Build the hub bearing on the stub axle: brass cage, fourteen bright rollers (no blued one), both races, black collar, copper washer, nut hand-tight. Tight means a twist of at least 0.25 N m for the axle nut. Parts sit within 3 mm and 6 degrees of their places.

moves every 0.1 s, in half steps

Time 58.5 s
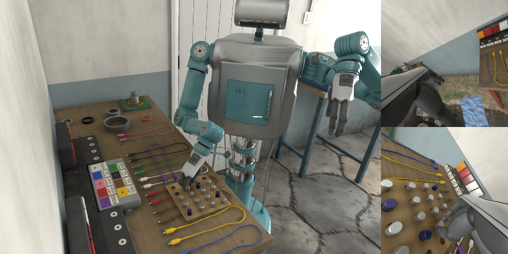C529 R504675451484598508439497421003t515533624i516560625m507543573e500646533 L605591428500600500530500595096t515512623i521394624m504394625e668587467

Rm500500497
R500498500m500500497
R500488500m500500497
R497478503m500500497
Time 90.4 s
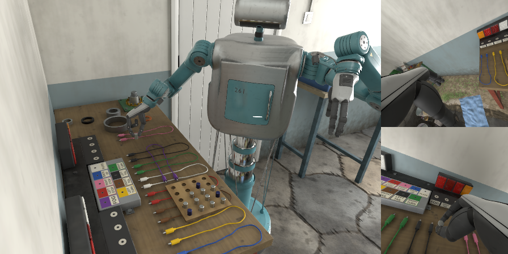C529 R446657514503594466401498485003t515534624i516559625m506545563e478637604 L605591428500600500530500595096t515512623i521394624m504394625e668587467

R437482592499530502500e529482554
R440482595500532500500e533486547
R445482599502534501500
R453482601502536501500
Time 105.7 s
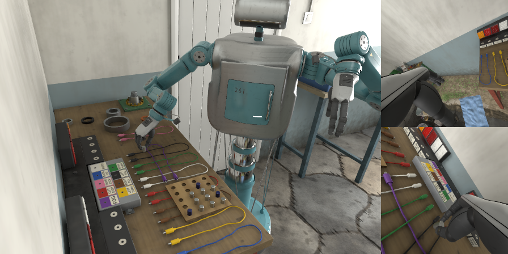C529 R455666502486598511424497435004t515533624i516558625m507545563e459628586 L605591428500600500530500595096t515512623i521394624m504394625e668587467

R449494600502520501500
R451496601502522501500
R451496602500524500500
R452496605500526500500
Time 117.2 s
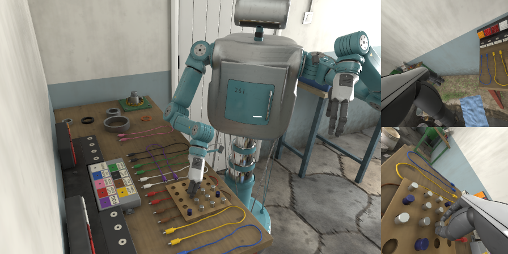C529 R508675443482598499489497401005t516533625i516562626m506543574e489642533 L605591428500600500530500595096t515512623i521394624m504394625e668587467

R500488500t500503499i500497499
R495480503t500507498i501492498m500500498
R479478517500506500500t501513496i502488496m500500497
R460480532500512500500t501513496i502487496m500500497
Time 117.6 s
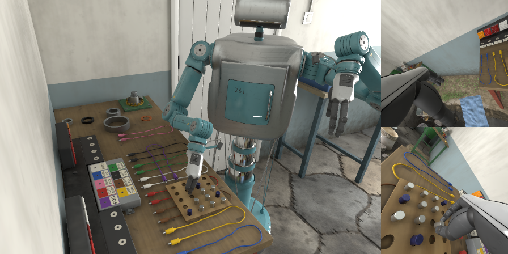C529 R506672445482598499488496401003t516534624i516560625m506543573e487641534 L605591427500600500530500595096t515512623i521394624m504394625e668587467

R437486549500518500500t501513496m500500497
R423488561500522500500t501513496m500500497e452500553
R417492572502526499500m500500497
R417494574502526501500m500500497
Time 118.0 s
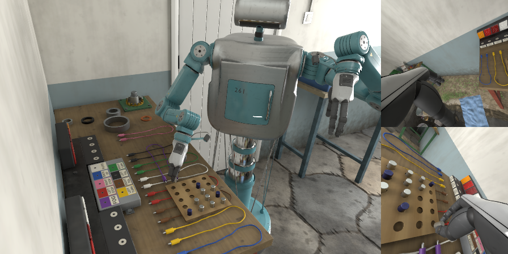C529 R489669459483598502470497405002t516534624i516559625m506544569e478642545 L605591428500600500530500595096t515512623i521394624m504394625e668587467

R419496575502526501500
R420494577500526500500m500500497
R422494580500528500500
R424496580502528501500m500500497
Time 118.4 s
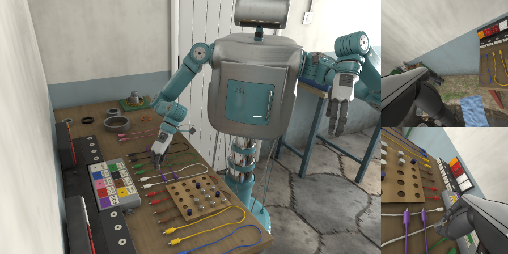C529 R472668476484599505452497412002t516534624i516559625m506544566e470640560 L605591428500600500530500595096t515512623i521394624m504394625e668587467

R425498581502528501500
R427496583500528500500e468472576
R428496586500528500500m500501498
R430496586502526501500
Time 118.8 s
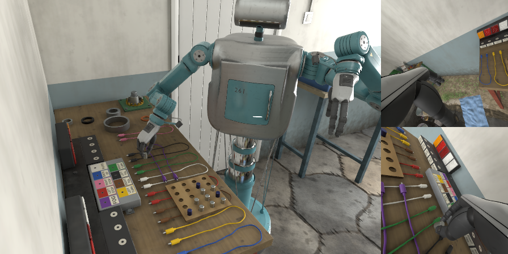C529 R457667494485599508435497424003t516534624i516560625m506544563e464635577 L605591428500600500530500595096t515512623i521394624m504394625e668587467

R434496587502528501500
R435496590501528502500
R439496593501528502500
R441496593502528501500
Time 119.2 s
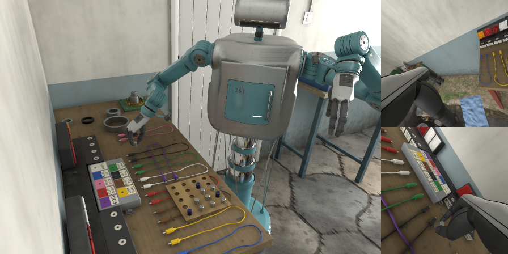C529 R445666511487598511423497436003t516534624i516560625m506545563e462627595 L605591427500600500530500595096t515512623i521394624m504394625e668587467

R442496596502528501500
R444498596500528500500
R448498598500528500500
R449496600502528501500
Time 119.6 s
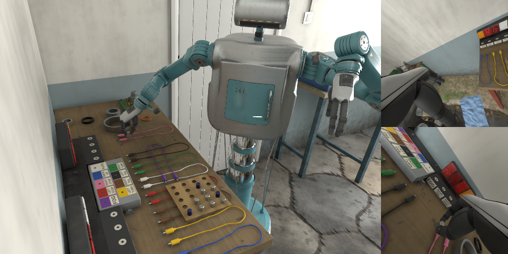C529 R432666535490599514410497456003t516534624i516560625m506545563e469624610 L605591428500600500530500595096t515512623i521394624m504394625e668587467

R451496601502528501500e545490556
R454498604501530502500e546490550
R458498605501530502500e547490546
R461496603502528501500
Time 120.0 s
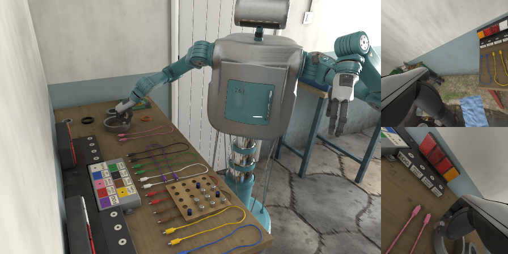C529 R423665557493598516403497476003t516534624i516560625m506545563e480622621 L605591428500600500530500595096t515512623i521394624m504394625e668587467

R463498604502528501500
R465498604500528500500
R468496607500528500500e546504521
R470496608502526501500e546514513
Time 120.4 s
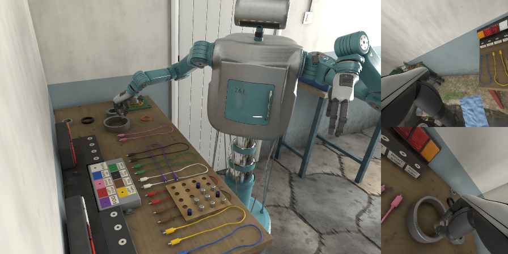C529 R417664577496599517400497493003t516534624i516560625m506545563e489621627 L605591428500600500530500595096t515512623i521394624m504394625e668587467

R474500609502526501500e539508511
R476500608502528501500e529496514
R478498608502528501500e527504508
R478498608499526502500e525514499
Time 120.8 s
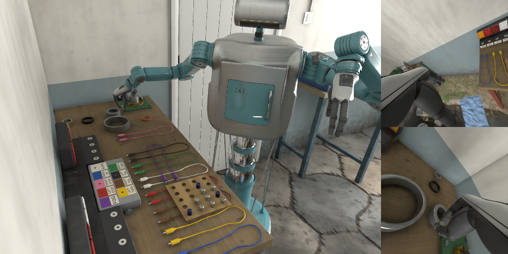C529 R411664603500598517401498516003t516534624i516560625m506545563e496622630 L605591428500600500530500595096t515512623i521394624m504394625e668587467

R482500609499526502500e521510500
R486500610502526501500
R488500611502526501500
R490502609502526501500
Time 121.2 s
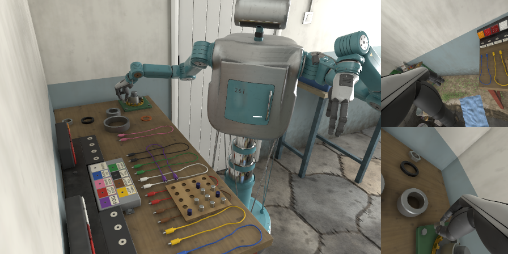C529 R408664627503598517406497534003t516534624i516560625m506545563e500623630 L605591428500600500530500595096t515512623i521394624m504394625e668587467

R492506595502522501500
R495510578502518501500
R496510551500512500500
R499510527500506500500
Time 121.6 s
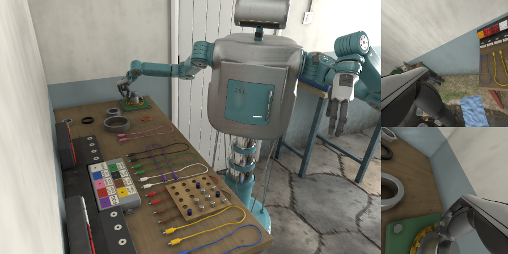C529 R407666641506598516411498545003t516534624i516560625m506545563e499621631 L605591428500600500530500595096t515512623i521394624m504394625e668587467

hold
R500502500
hold
hold
hold
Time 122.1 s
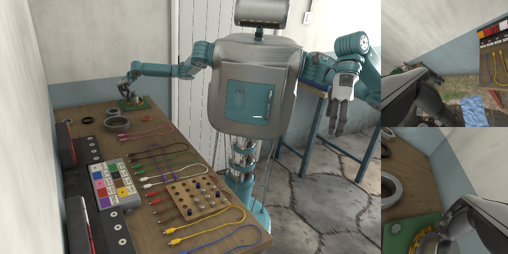C529 R407667642506598517411497545003t516534624i516560625m506545563e499622631 L605591428500600500530500595096t515512623i521394624m504394625e668587467

R500510500
R501518498
R502518499
R502512501
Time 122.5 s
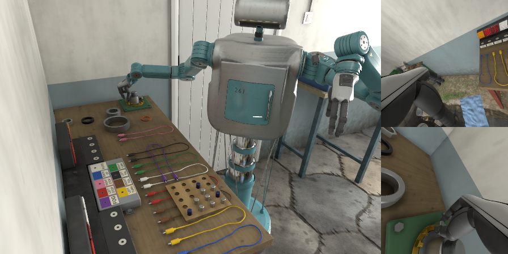C529 R408669641505598517411497545003t515534624i516560625m506545563e500623630 L605591428500600500530500595096t515512623i521394624m504394625e668587467

R504506501
R506504502
R504504501
R500502500
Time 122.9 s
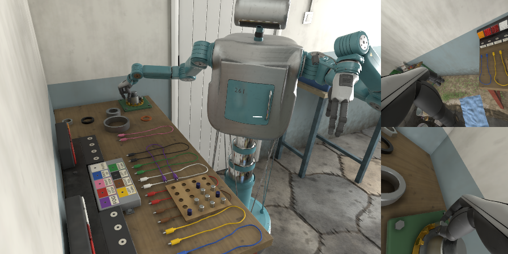C529 R408670642505598517411497545003t515534624i516560625m506545563e500623630 L605591428500600500530500595096t515512623i521394624m504394625e668587467

R498504499
R498506499
R498504499
hold
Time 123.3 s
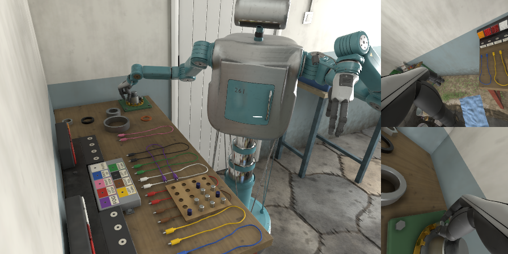C529 R408671642506598517411497545003t515534624i516560625m506545563e500624630 L605591428500600500530500595096t515512623i521394624m504394625e668587467

hold
Rt501507498i501494498
Rt500499500i500499500
Ri500501500
Rt500499500i500502500
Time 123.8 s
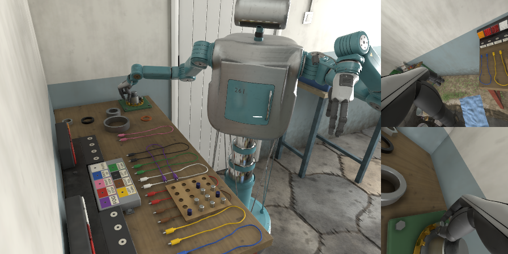C529 R408671642506598517411497545005t515533625i515560626m506545563e500624630 L605591428500600500530500595096t515512623i521394624m504394625e668587467

Rt500498500i500502500
Rt500497500i500503500
hold
Rm500500502
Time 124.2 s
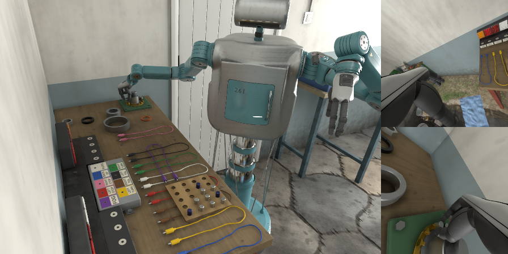C529 R408671642505598517411497545009t515530625i516564626m506545563e500624630 L605591428500600500530500595096t515512623i521394624m504394625e668587467

Rm500499505
Rm500499504
R500494500t500498500i500502500m500499507
R500484500m500500505
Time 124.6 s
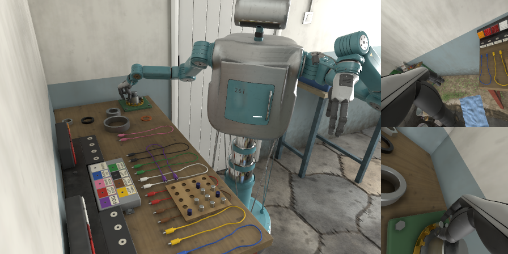C529 R408671642506598517411497545010t515529624i516565626m507543568e500623630 L605591428500600500530500595096t515512623i521394624m504394625e668587467

R499478487500498500500
R501482465500494500500m500500502
R503488437500488500500m500500502e502500501
R506492412500482500500m500500502e501504498
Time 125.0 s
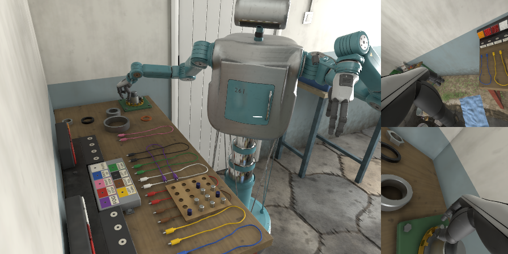C529 R408667634504598517409497541012t515528624i516566626m507543572e500623630 L605591428500600500530500595096t515512623i521394624m504394625e668587467

R508494396500478500500m500500502e498508493
R510496389500478500500e493512490
R513498387500478500500
R515500388498476499500
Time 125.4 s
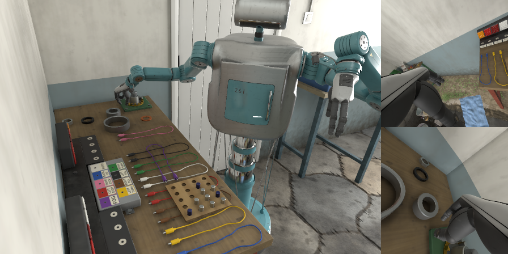C529 R410666611501598518403496526012t515528624i516566626m507543574e499625628 L605591428500600500530500595096t515512623i521394624m504394625e668587467

R519500389498476499500
R521500389500476500500
R522500390500476500500
R526500391498476499500e472508480
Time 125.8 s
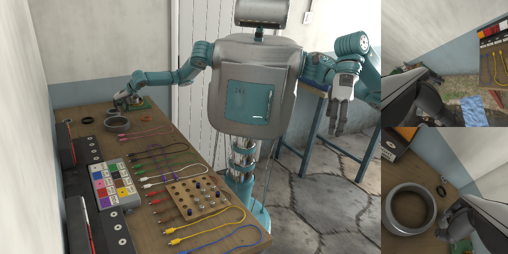C529 R413666591498598518401496510012t515528624i516566626m507543574e495629624 L605591428500600500530500595096t515512623i521394624m504394625e668587467

R530500392499476498500e469506479
R532500393501476498500e468512474
R534502393500476500500e467514470
R538502394498476499500e465512467
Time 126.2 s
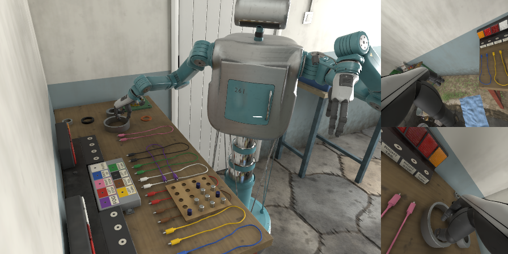C529 R420666567495598518400497493012t515528624i516566626m507543574e488631619 L605591428500600500530500595096t515512623i521394624m504394625e668587467

R542500395498474499500
R543500398498474499500
R547502399500476500500
R551502400501476498500
